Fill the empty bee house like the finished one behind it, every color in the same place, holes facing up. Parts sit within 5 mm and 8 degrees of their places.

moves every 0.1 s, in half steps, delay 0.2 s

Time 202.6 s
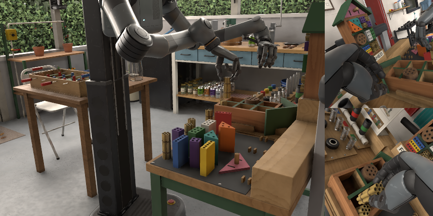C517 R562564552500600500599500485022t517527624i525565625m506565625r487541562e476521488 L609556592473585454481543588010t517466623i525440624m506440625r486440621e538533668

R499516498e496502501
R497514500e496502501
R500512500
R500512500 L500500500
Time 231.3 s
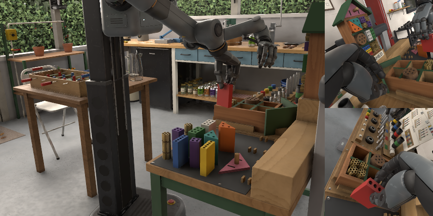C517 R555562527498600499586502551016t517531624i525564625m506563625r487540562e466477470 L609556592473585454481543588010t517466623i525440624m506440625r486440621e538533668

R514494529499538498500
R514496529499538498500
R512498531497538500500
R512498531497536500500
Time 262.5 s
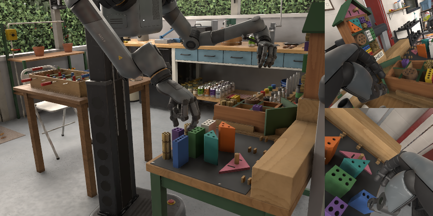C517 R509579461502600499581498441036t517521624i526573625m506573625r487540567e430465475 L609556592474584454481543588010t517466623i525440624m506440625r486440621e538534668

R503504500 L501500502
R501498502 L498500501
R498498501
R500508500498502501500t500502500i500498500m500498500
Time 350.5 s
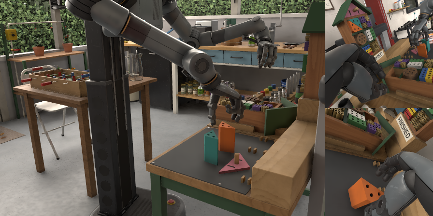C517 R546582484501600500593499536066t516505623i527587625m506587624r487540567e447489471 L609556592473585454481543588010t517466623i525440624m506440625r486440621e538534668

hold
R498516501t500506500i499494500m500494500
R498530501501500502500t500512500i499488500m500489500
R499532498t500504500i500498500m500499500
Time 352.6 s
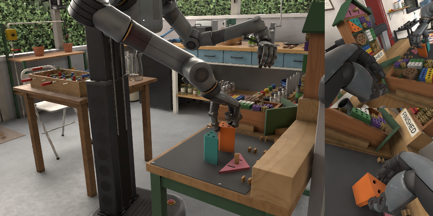C517 R545587484500600500593500536031t516523624i526570625m506570625r487540564e448492471 L609556592473585454481543588010t517466623i525440624m506440625r486440621e538534668

R501408502500504500500t501505499i500497499r500501498
R508410511500516500500
R518424521500530500500
R529450533501534502500
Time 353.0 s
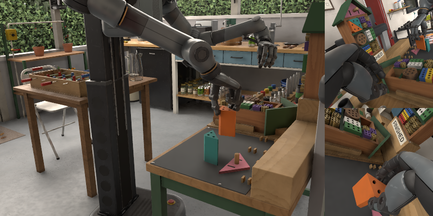C517 R547568486501600500596499527031t517522623i526570625m506570625r487541561e444482470 L609556592473585454481543588010t517466623i525440624m506440625r486440621e538534668

R537474540501536502500
R541488542500536500500
R540494540500536500500
R538494539500536500500
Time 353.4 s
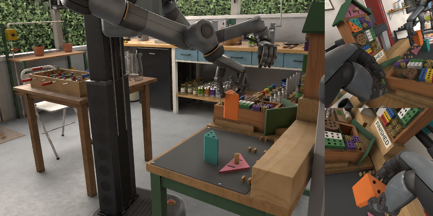C517 R553562493500600500600500504031t517522623i526570625m506570625r487541561e445488471 L609556592473585454481543588010t517466623i525440624m506440625r486440621e538534668

R534496537499536498500
R532498536499538498500
R532498536500536500500
R533498535500536500500
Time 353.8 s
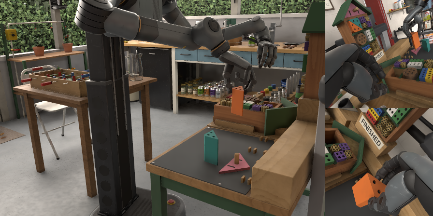C517 R562562502500600500596500473031t517522623i526570625m506570625r487541561e453501473 L609556592474585454481543588010t517466623i525440624m506440625r486440621e538534668

R533498535500536500500
R530498535500536500500
R530498535499536498500e560532528
R532498534499534498500
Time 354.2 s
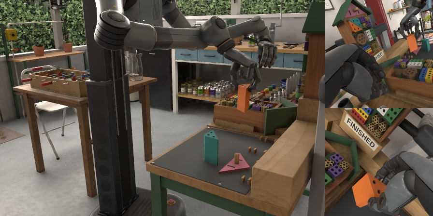C517 R569561509500600500585500447031t517522623i526570625m506570625r487541561e465512479 L609556592473585454481543588010t517466623i525440624m506440625r486440621e538534668

R532498534500534500500
R530498535500536500500
R532498536500536500500
R534496537500536500500
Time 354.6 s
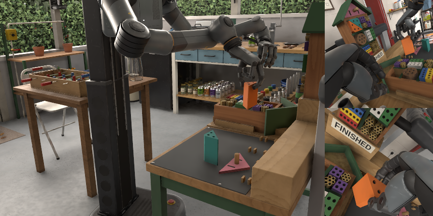C517 R575561516501600500570499429031t517522623i526570625m506570625r487541561e479518487 L609556592474585454481542588010t517466623i525440624m506440625r486440621e538534668

R534496537500536500500
R536498538498534501500
R537498540498534501500
R540496545500536500500
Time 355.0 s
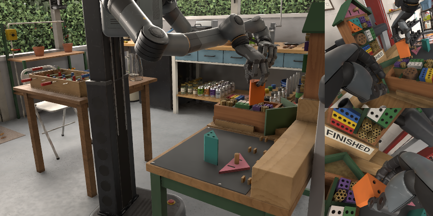C517 R584560525500600499545499411031t517522623i526570625m506570625r487541561e493522499 L609556592474585454481543588010t517466623i525440624m506440625r486440621e538534668

R544496547499536498500e566488570
R550496555499534498500e570476578
R554498560500530500500e572460578
R547504555500518500500e556462566
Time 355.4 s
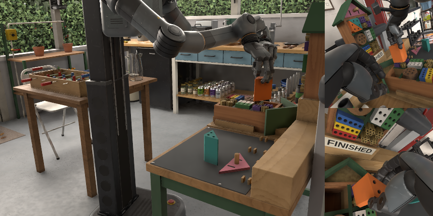C517 R592560535501600499523499403031t517522623i526570625m506570625r487541561e507520515 L609556592474585454481543588010t517466623i525440624m506440625r486440621e538534668

R537512540e534476550
R519510519
R505502504500500497500
hold
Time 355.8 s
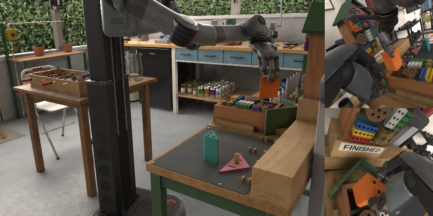C517 R600562544500600499515499401031t517522623i526570625m506570625r487541561e516514527 L609556593473584454481543588010t517466623i525440624m506440625r486440621e538534668

R498500497
R499504498 L500500500
R502522499498500501500
R502538499
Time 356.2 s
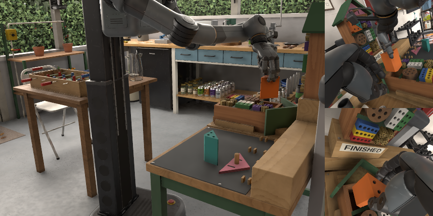C517 R600563543501600499515499401031t517522623i526570625m506570625r487541561e515514527 L609556592473585454481543588010t517466623i525440624m506440625r486440621e538534668

R502532499
R501518502 L498500501
R498512501
R498516501
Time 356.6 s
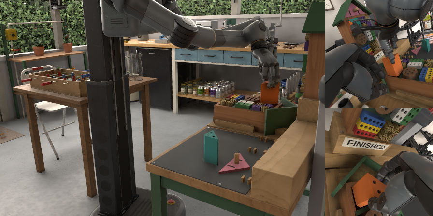C517 R601569543501600498515498401031t517522623i526570625m506570625r487541561e515515529 L609556592473585454481543588010t517466623i525440624m506440625r486440621e538534668

R500528503
R501540504
R500550503
R500554500
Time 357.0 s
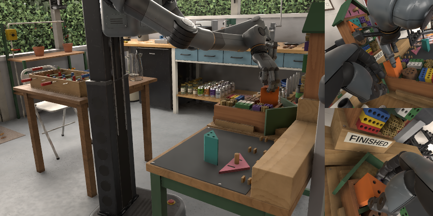C517 R601576544501600498515498401031t517522623i526570625m506570625r487541561e515517531 L609556592473585454481543588010t517466623i525440624m506440625r486440621e538534668

R500544500
R499528498 L499498498
R497514500
hold
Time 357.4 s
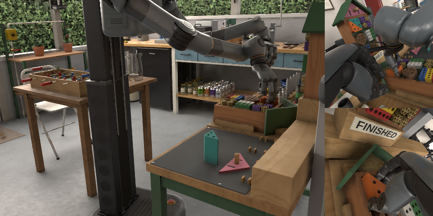C517 R601584544501600498515498401031t517522623i526570625m506570625r487541561e514518535 L609556592473585454481543588010t517466623i525440624m506440625r486440621e538534668

R500500500 L500500500
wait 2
Rt500504500i500498500
Rt500501500i500499500m500499500
Rt500499500i500501500m500501500
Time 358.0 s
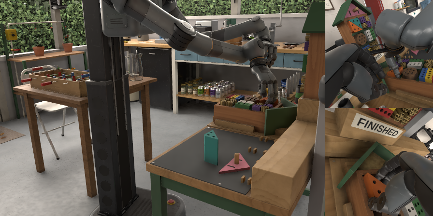C517 R601585544501600498515498401031t517522623i526570625m506570625r487541561e514519536 L609556592473585454481543588010t517466623i525440624m506440625r486440621e538534668

Rt500499500i500501500m500501500
Rt500498500i500502500m500502500
Rt500497500i500503500m500503500
Rt500495500i500503500m500504500
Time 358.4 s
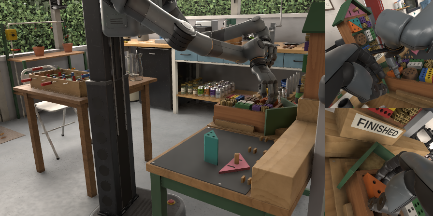C517 R601584544501600498515498401034t517521624i526572625m506572625r487541561e514519536 L609556592473585454481543588010t517466623i525440624m506440625r486440621e538534668

Rt500495500
hold
Ri500501500
hold
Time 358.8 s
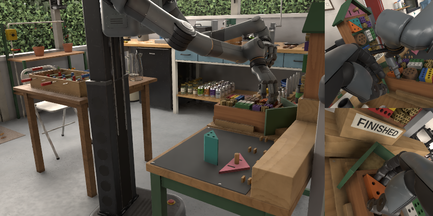C517 R601585544501600498515498401043t516516623i526575625m506576625r487541561e514519536 L609556592473585454481543588010t517466623i525440624m506440625r486440621e538534668

R500498500t501499500
R499492498
R495468494t500501500i500501500r500500501
R485448483t500502500r500499503e495496452
R462458458496488501500r500499504e470510415
R440480432493476500500r500499504e443522388
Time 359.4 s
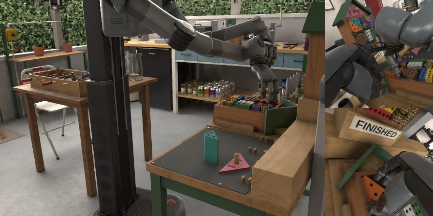C517 R599578543501600498515498401043t517516624i526576625m506576625r487541562e513518530 L609556593473584454481543588010t517466623i525440624m506440625r486440621e538534668

R429496423491468502500
R432500428490464503500
R438502436490464503500r500500501
R445500441491466504500e432484418
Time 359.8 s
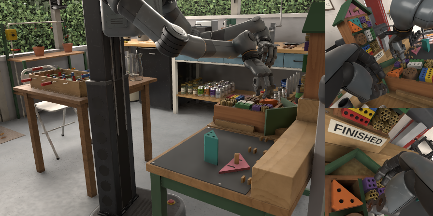C517 R586576527502600492536491407042t517517624i526576625m506576625r487540566e499522506 L609556592473585454481543588010t517466623i525440624m506440625r486440621e538534668

R449500448491464504500
R451500447489464505500
R449502448490466507500
R452500448492466506500
